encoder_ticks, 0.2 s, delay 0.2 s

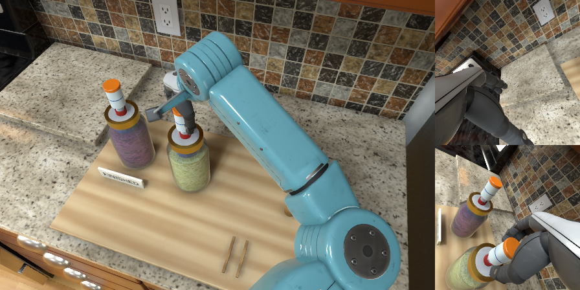R joints 96 61 -65 101 82 -79 19, 531 -297 241, 0 0 -100, 94 34 0, 47, tips 15 16 124, 23 78 125, 6 77 125. L joints 124 26 -89 88 82 -87 62, 549 101 325, 0 0 -100, -100 0 0, 96, tips 15 12 123, 21 -106 124, 4 -106 125. Torso joints 325. Camera 111 -337 702, 60 -4 -80, -8 -100 -1
3135,2745,1311,3201,2982,1149,2269,47,15,16,124,23,78,125,6,77,125,3459,2348,1040,3055,2977,1057,2757,96,15,12,123,21,-106,124,4,-106,125,325

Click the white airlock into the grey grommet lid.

3211,2701,1343,3145,3013,1056,2259,58,15,9,124,24,84,125,6,85,125,3459,2348,1040,3055,2977,1057,2757,96,15,12,123,21,-106,124,4,-106,125,325
